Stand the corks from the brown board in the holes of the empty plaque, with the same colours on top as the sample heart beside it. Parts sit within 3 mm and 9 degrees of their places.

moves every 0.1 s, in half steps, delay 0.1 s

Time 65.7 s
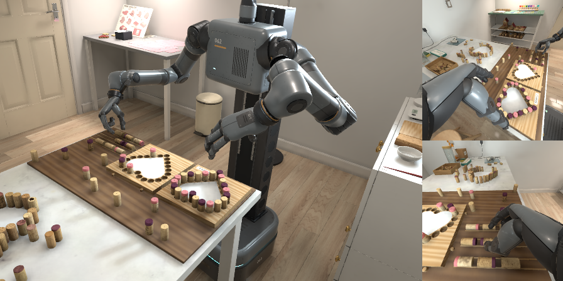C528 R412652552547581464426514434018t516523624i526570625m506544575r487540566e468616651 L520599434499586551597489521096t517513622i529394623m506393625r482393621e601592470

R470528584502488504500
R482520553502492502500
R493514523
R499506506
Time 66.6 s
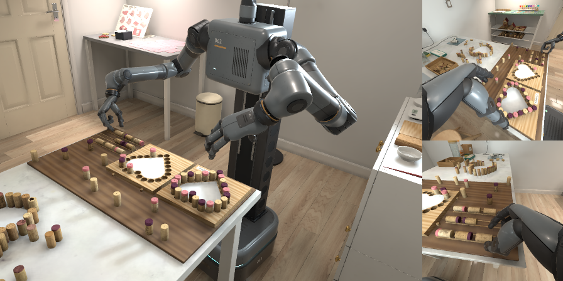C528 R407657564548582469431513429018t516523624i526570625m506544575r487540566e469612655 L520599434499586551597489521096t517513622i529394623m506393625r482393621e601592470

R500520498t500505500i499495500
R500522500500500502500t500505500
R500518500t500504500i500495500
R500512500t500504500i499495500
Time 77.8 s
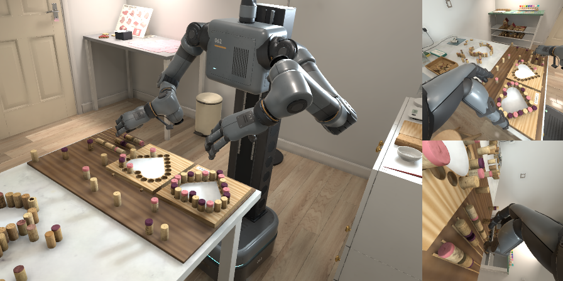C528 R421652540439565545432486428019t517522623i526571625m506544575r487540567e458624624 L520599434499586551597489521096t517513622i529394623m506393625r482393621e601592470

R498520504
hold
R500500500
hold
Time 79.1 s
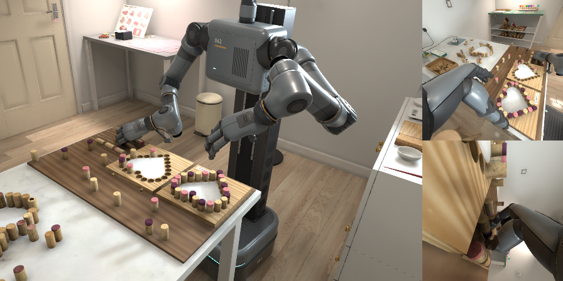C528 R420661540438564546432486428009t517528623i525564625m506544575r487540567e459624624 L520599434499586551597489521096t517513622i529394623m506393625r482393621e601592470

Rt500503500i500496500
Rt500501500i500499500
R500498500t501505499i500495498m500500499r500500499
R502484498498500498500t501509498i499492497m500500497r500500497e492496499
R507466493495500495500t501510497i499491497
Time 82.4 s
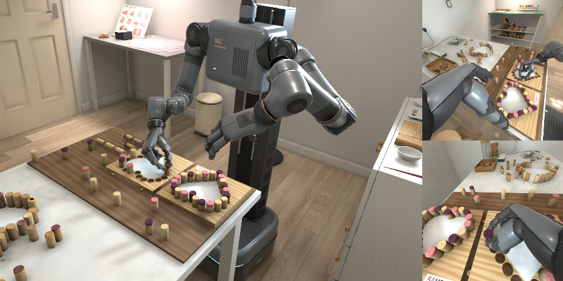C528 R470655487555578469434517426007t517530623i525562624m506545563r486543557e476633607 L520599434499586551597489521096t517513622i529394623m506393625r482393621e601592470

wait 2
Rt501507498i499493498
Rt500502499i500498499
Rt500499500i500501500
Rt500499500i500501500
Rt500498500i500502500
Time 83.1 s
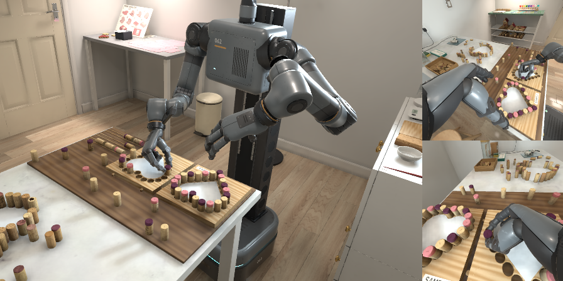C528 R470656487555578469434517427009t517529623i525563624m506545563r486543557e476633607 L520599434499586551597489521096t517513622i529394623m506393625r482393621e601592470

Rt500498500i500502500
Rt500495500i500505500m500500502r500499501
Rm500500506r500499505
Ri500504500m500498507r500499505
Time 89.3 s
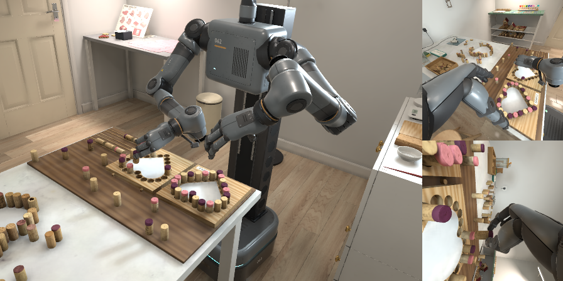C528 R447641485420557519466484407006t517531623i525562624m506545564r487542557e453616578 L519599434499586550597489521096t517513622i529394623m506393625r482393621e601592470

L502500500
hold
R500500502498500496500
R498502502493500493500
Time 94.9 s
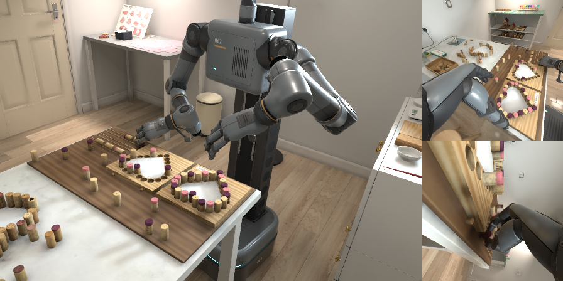C528 R440657541439566543433485428007t517529623i525561624m506544573r487540565e467628625 L520599434499586551597489521096t517513622i529394623m506393625r482393621e601592470

R525416459470508469500m500500497r500500497
R533410444460510456500m500500497r500500497e528518450
R540416433452510449500m500500497e537520439
R544440428447512448500m500500497r500500497
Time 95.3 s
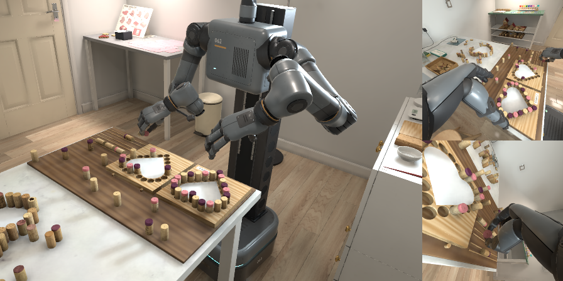C528 R448640529466591523424487437006t516530623i525562624m506544570r487540562e473632615 L520599434499586551597489521096t517513622i529394623m506393625r482393621e601592470

R542468430447512448500i499492498m500500497e553516457
R542488430447512446500t502509498i499491498m500500497r500500497e530506480
R542500430447510446500t502510498i499490497m500500497r500501497e506500499
R544506428447510446500m500500497e507502509
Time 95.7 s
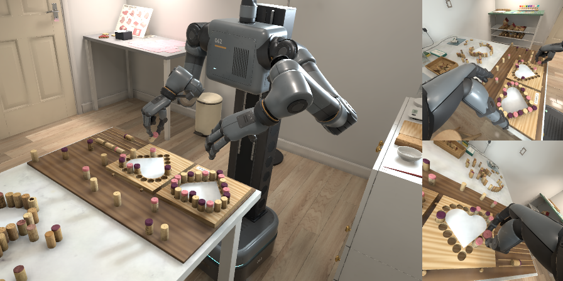C528 R459636512506599486415498447006t516530623i525561625m506544566r487541558e480634609 L520599434499586551597489521096t517513622i529394623m506393625r482393621e601592470

R544512430449512448500i499490497e516502516
R541520439454510453500m500501498r500501499e521502524
R534526452463508462500e510500529
R521530471477506477500e501498524
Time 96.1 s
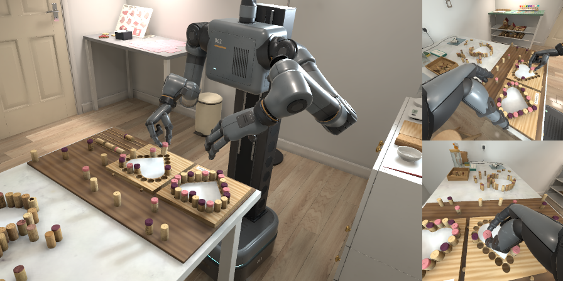C528 R469639497536581454413512453006t516530623i525561625m506545563r487542557e483634613 L520599434499586551597489521096t517513622i529394623m506393625r482393621e601592470

R508528487489502489500
R502520498t502508498i499491497r500501500
Rt502505499i499494498m500500501
Rt502504499i500496499m500499502r500500501
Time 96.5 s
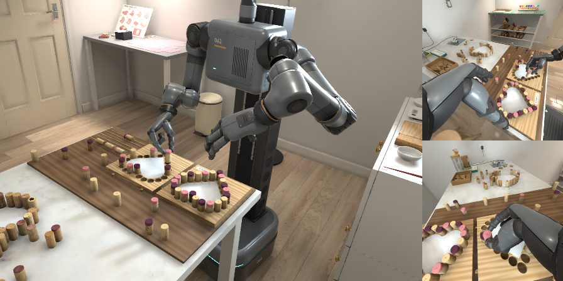C528 R470643495539577450413514453006t516530623i525561625m506545563r486543557e483634615 L520599434499586551597489521096t517513622i529394623m506393625r482393621e601592470

Rm500499503r500499502
R500502500r500499503
R500508498504500498500m500500502
R502516496506500497500
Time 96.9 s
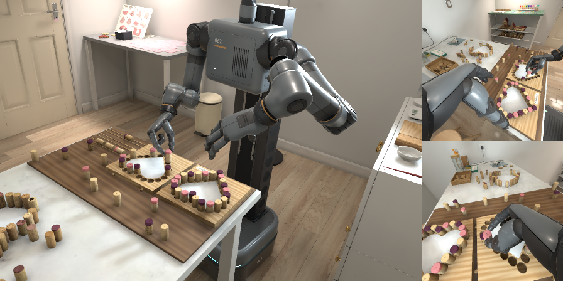C528 R470644495540577451413515453007t517530624i525562625m506544566r487542559e483634615 L520599434499586551597489521096t517513622i529394623m506393625r482393621e601592470

R500528496506500499500
R500536498
R500530500
R500520500
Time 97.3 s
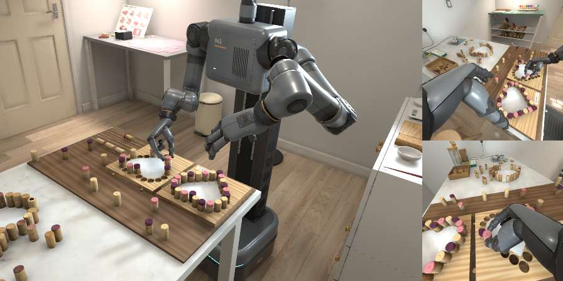C528 R470650494540579453413516453007t517530624i525562625m506544567r487542560e484634615 L520599434499586551597489521096t517513622i529394623m506393625r482393621e601592470

R500516500
R500514500
R500516500
R500516500
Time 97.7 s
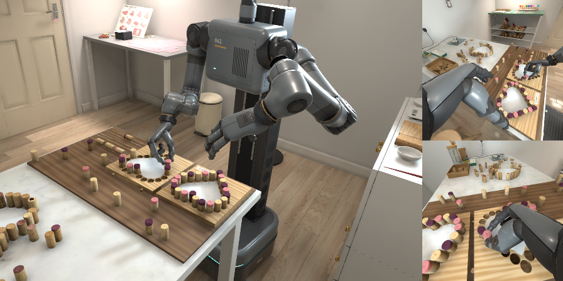C528 R470654494540579453413516453007t517530624i525562625m506544567r487542560e485634615 L520599434499586551597489521096t517513622i529394623m506393625r482393621e601592470

R500510502
hold
R500500500
hold
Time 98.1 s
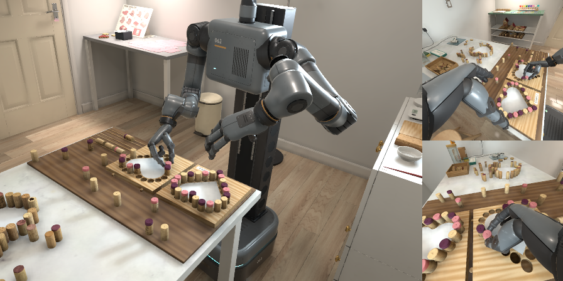C528 R470655494540579453413516453007t517530624i525562625m506544567r487542560e485634616 L520599434499586551597489521096t517513622i529394623m506393625r482393621e601592470

hold
hold
Rt501502499i500497499
R500498500t499500500i500499500
Rt500499500i500501500
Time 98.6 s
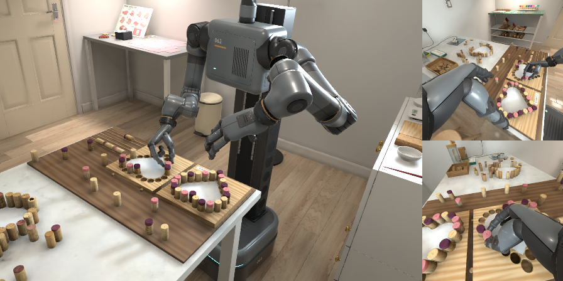C528 R470655494540579453413516453008t517529623i525562625m506544567r487542560e485634616 L520599434499586551597489521096t517513622i529394623m506393625r482393621e601592470

R500498500t500499500i500502500
R500496500t500498500i500503500
R500494500t500497500i500503500
R496482502t500495500i500506500m500500503r500499503
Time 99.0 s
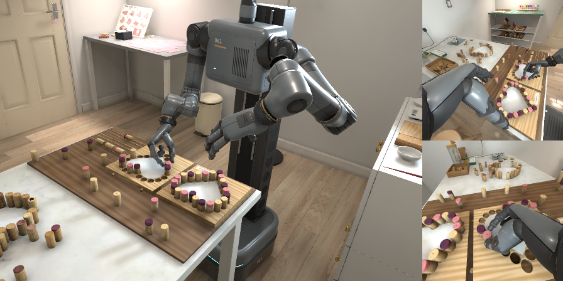C528 R470654494540579453413516453011t517527624i525565625m506544567r487542560e485634615 L520599434499586551597489521096t517513622i529394623m506393625r482393621e601592470

R491470509t500499500i500502500m500500505r500499505
R477462529500496500500t500497500i500505500m500500506r500499505
R460462551500492500500i500503500m500500505r500499504e467490540
R442476569500490502500e459482563
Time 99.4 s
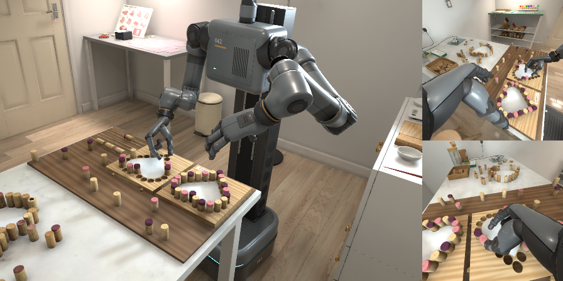C528 R465647500541579454414516451017t517524624i526570625m506544573r487541565e481633620 L520599434499586551597489521096t517513622i529394623m506393625r482393621e601592470

R429492581500488504500
R428498585500486502500m500500501r500500501
R428498585502486502500
R428500585502488504500
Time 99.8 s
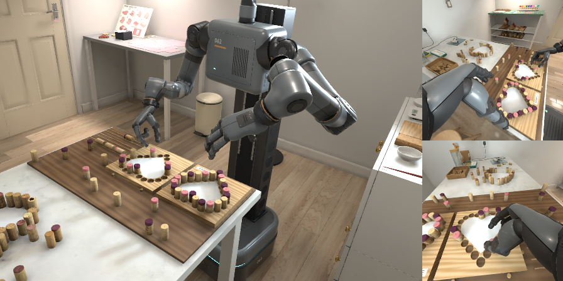C528 R450645519544580458419515443018t516523624i526571625m506544575r487540566e473626637 L520599434499586551597489521096t517513622i529394623m506393625r482393621e601592470

R428500585500488504500
R428500585500488502500
R428500585502488502500
R429504583502488502500
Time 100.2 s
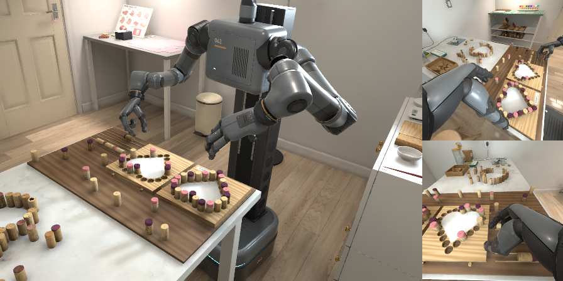C528 R434645538546581463424513436018t516523624i526571625m506544575r487540567e469614653 L520599434499586551597489521096t517513622i529394623m506393625r482393621e601592470

R431514581500488502500
R438536572500490502500
R451552558502492502500
R470548536502494502500
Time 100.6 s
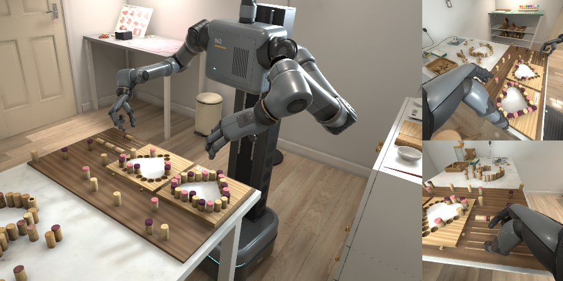C528 R421652554547582467430513430018t516523624i526571625m506544575r487540567e467607660 L520599434499586551597489521096t517513622i529394623m506393625r482393621e601592470

R486534516
R497518504
hold
hold
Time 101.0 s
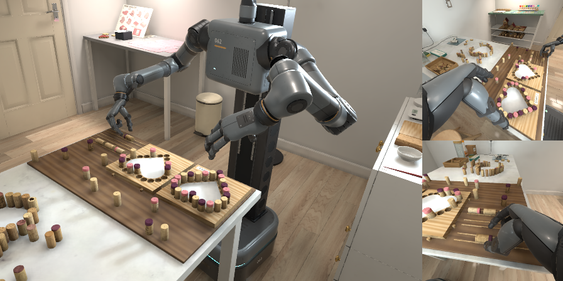C528 R419657556547582468430513429018t516523624i526571625m506544575r487540567e467607660 L520599434499586551597489521096t517513622i529394623m506393625r482393621e601592470

hold
hold
R502508502
R502514502t500503500i499496500
R502520502t500505500i499494500
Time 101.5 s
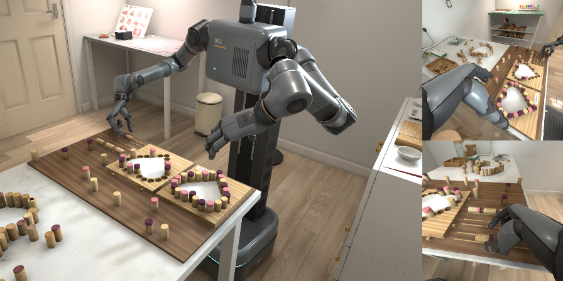C528 R419659556547582468430513429018t516523624i526570625m506544575r487540567e468607660 L520599434499586551597489521096t517513622i529394623m506393625r482393621e601592470

R500522500i499494500
R500518500t500504500i499493500
R500512500t500504500i499493500
R500506500t500504500i499493500
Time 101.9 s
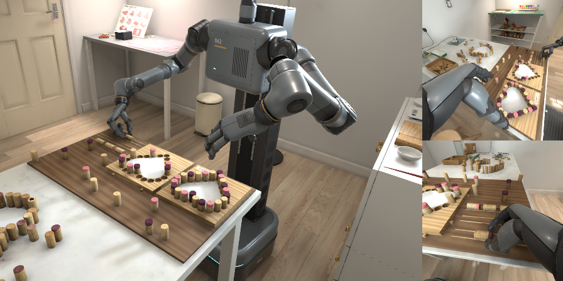C528 R419662556547582468430513429009t517528624i525562626m506544575r487540567e468608659 L520599434499586551597489521096t517513622i529394623m506393625r482393621e601592470

Rt501501500i500497499
Rt501505498i500494497m500500499r500500499
Rt501509497i499490496m500500497r500500497
R502500500500498500500t501511497i499489496
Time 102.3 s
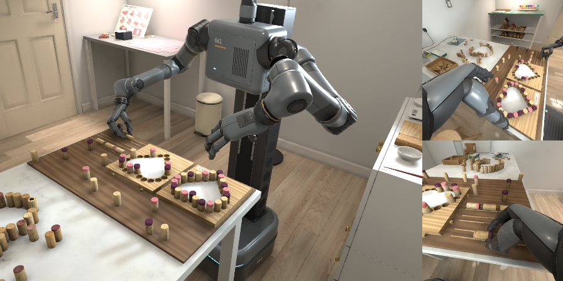C528 R419662556547582468430513429008t517528623i525561625m506544574r487540566e468608659 L520599434499586551597489521096t517513622i529394623m506393625r482393621e601592470

R502486498m500500497r500500497
R503466494500498504500m500500497r500500497
R513438474504496516500m500500497r500500497
R523416455507492525500m500500497r500500497
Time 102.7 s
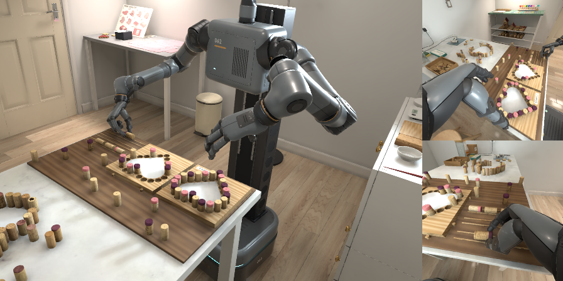C528 R420655553544585470431510428007t516529623i525560625m506544570r487540562e467607659 L519599434499586551597489521096t517513622i529394623m506393625r482393621e601592470

R531406436508486533500
R535408425509484539500m500500497r500501497
R537430421509484543500
R539454421509484543500
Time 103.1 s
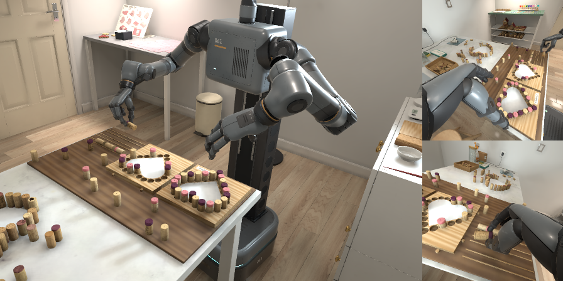C528 R427637539520596480439497421007t516529623i525560625m506544567r487541558e458607653 L520599434499586551597489521096t517513622i529394623m506393625r482393621e601592470

R539476421509484543500m500500497r500501498
R539490421509484543500
R539496421509484541500
R541498421509484543500
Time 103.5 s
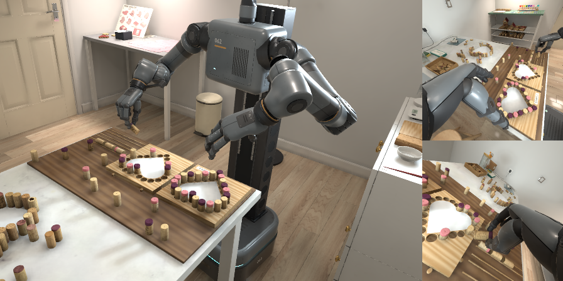C528 R434634521490599489452485414007t516529623i525560625m506544564r487542557e448612635 L520599434499586550597489521096t517513622i529394623m506393625r482393621e601592470

R541500423509484543500
R541500424511484541500
R541500423511484543500
R541502423509484543500
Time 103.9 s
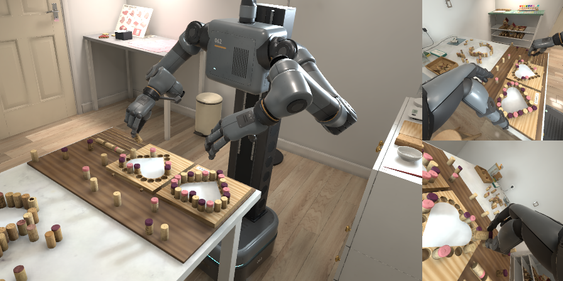C528 R442634505460591494469480407007t516529623i525560625m506544564r487542556e444616614 L520599434499586550597489521096t517513622i529394623m506393625r482393621e601592470

R541502423509482543500
R541504424509482541500
R541514426509484541500
R540528429509484541500
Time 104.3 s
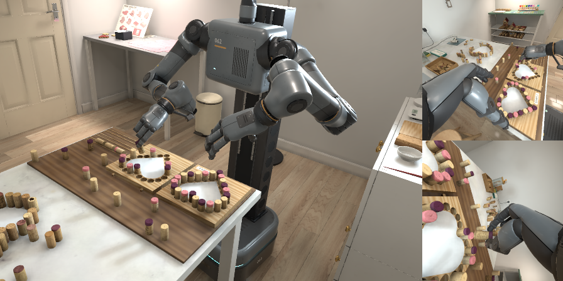C528 R450635488433574493487480403007t516529623i525560625m506544564r487542556e445616594 L520599434499586550597489521096t517513622i529394623m506393625r482393621e601592470

R532548436508486535500e516492434
R526564448508488529500e518496447
R516558470504492518500t503510498m500501500r500501500
R506540487501496506500
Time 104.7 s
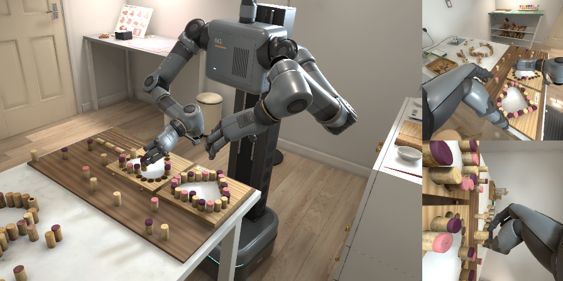C528 R455646476419557491500484401007t516529623i525560625m506544564r487542556e449616582 L520599434499586551597489521096t517513622i529394623m506393625r482393621e601592470

R500520498 L498498502
hold
R500500502 L500500500
hold
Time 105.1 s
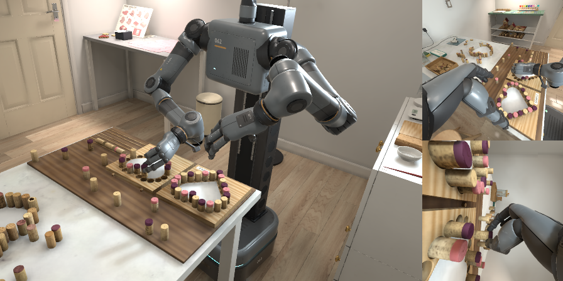C528 R455648476419557490500484401007t516529623i525560625m506545564r486543556e450616582 L519599434499586551597489521096t517513622i529394623m506393625r482393621e601592470

R500500500
R496506500498500498500
R492512503494500499500
R494514503
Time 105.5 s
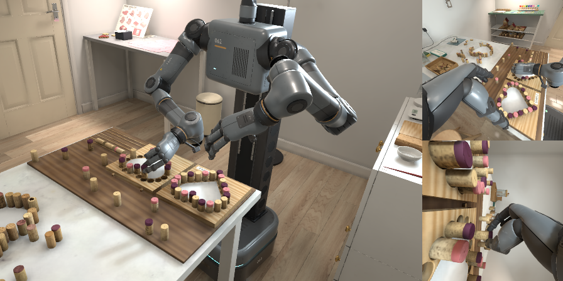C528 R454650476419558489500482402007t516529623i525560625m506545564r486543556e450616583 L519599434499586551597489521096t517513622i529394623m506393625r482393621e601592470

R498514500
R502514498
R502514500
R500512500
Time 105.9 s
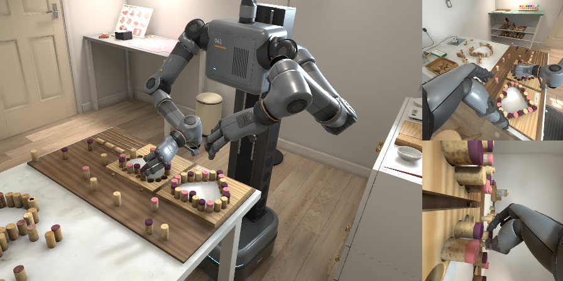C528 R454653476419557489500481402007t516529623i525560625m506545564r486543556e451617583 L519599434499586551597489521096t517513622i529394623m506393625r482393621e601592470

R498510500
R500506500
hold
hold
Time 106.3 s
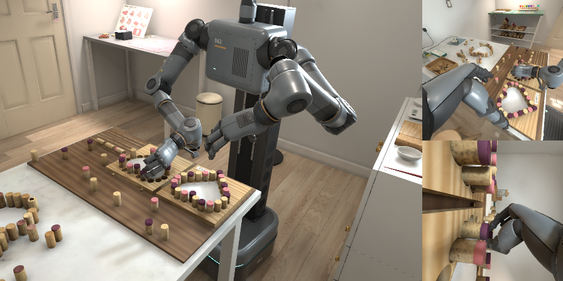C528 R454654476419557489500481402007t516529623i525560625m506545564r486543556e451617583 L519599434499586551597489521096t517513622i529394623m506393625r482393621e601592470

hold
Rt502505499i500495499
R500498500t499500500i500499500
R500496500t500499500i500501500
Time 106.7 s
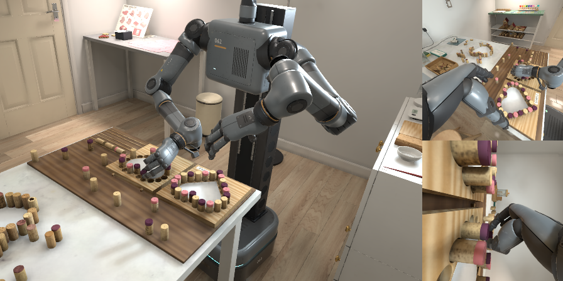C528 R454654476419558489500481402008t516528623i525561625m506545564r486543556e451617583 L519599434499586551597489521096t517513622i529394623m506393625r482393621e601592470

R500496500t500498500i500501500
R500496500t500498500i500502500
R500494500t500497500i500503500
R500482500t501495500i501507500m500499504r500499504
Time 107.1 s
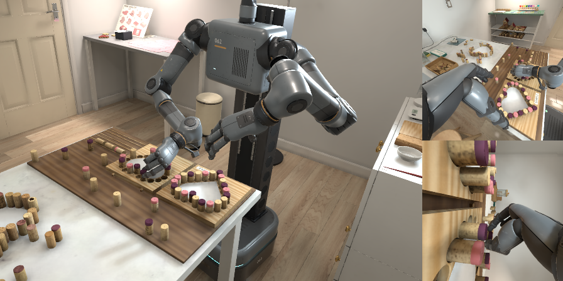C528 R454653476419558489500481402012t515526623i525563625m506545564r486543556e451617583 L519599434499586551597489521096t517513622i529394623m506393625r482393621e601592470

R496468500500500498500t501500500i500503500m500500506r500499505
R481454496499504490500t501496500i501507500m500500506r500499505e486486498
R460446489500510482500m500500506r500499505
R427460477500516466500m500499505r500499505
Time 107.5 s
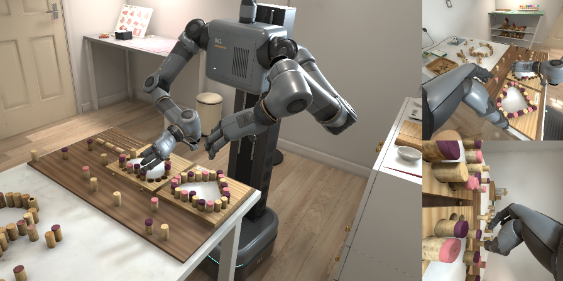C528 R450644475423563491495481402019t517522624i526570625m506545570r487541562e448615583 L520599434499586551597489521096t517513622i529394623m506393625r482393621e601591470

R398482470500522452500m500499504r500499504
R379492466501528443500
R375498465499528442500e484470468
R387514469497524446500m500500501r500500501
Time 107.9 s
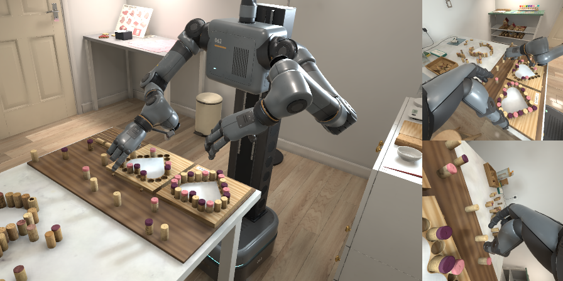C528 R426643468453588504470489405021t517520623i526572625m506544574r487540566e445610578 L519599434499586551597489521096t517513622i529394623m506393625r482393621e601592470

R408528475499520456500
R446532486499512474500
R477528495499506490500
R494518499
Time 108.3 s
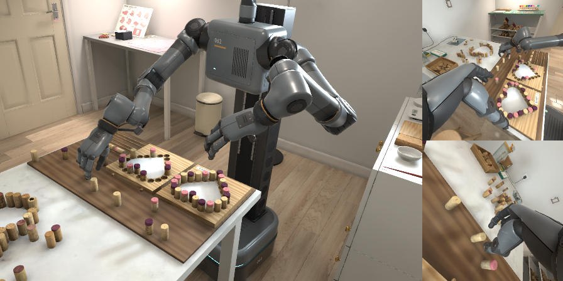C528 R414649465475597507459496409021t517520623i526572625m506543575r487541567e445607573 L519599434499586551597489521096t517513622i529394623m506393625r482393621e601592470

hold
hold
R502506500
R502514500t500503500i499496500
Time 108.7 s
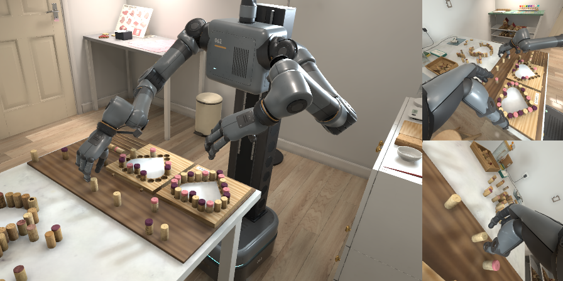C528 R414651465475597507459496409021t517520623i526572625m506543575r487541567e446607572 L519599434499586551597489521096t517513622i529394623m506393625r482393621e601592470

R500518500502498500500t500505500i499494500
R500520500i499494500
R500516500500500500500t500504500i499494500
R500512502t500504500i499494500
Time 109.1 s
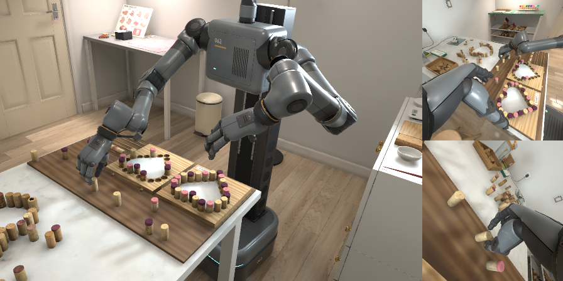C528 R414654464475596507459496409013t517525623i525565625m506543575r487541567e447608572 L519599434499586551597489521096t517513622i529394623m506393625r482393621e601592470

R500506502t500504500i499493500
Rt500504500i499493499
Rt501501500i500496499
Rt501505498i499494497m500500498r500500499
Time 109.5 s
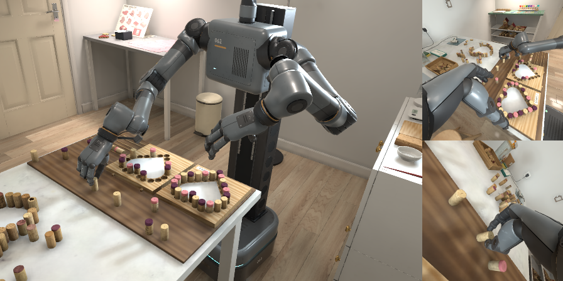C528 R414655465475596507459496409009t516527624i525561626m506543575r487541567e447608572 L520599434499586551597489521096t517513622i529394623m506393625r482393621e601592470

R500498500t501510497i499491496m500500497r500500497
R502486502t501511497i499490496
R509466505500504500500m500500497r500500497
R528442515500510500500m500500497r500500497
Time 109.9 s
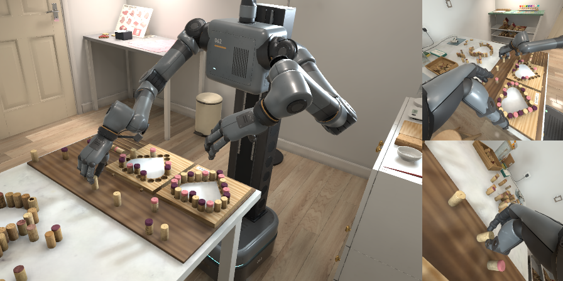C528 R415652465475596508458496409007t515528623i525560625m506544572r487541564e446608573 L519599434499586551597489521096t517513622i529394623m506393625r482393621e601592470

R549428524500514500500t503510498m500500497r500500497
R569440534500520502500m500500497r500500497e505512511
R583462540500526500500e515520510
R588484542500526500500m500500497r500500497
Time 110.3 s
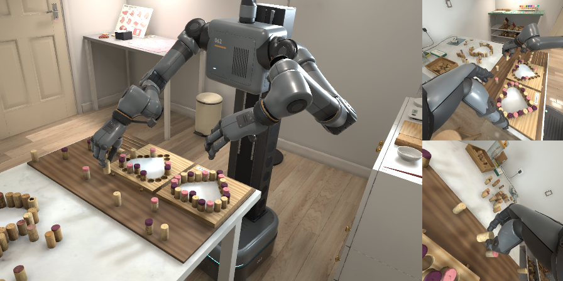C528 R429640472476596510446495416007t516528623i525560625m506544568r487541560e447611576 L519599434499586551597489521096t517513622i529394623m506393625r482393621e601592470

R586496542502526500500
R577504537502524500500m500500497r500501498
R562506529500520500500
R538510518502512500500
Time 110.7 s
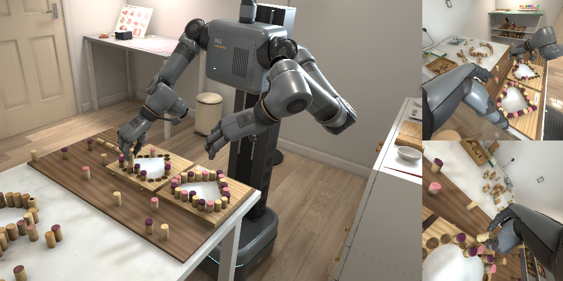C528 R445640480478596514432495427007t516528623i525560625m506544565r487541558e454617576 L520599434499586551597489521096t517513622i529394623m506393625r482393621e601592470

R517510508m500501498r500501499
R506508503
hold
R500500500
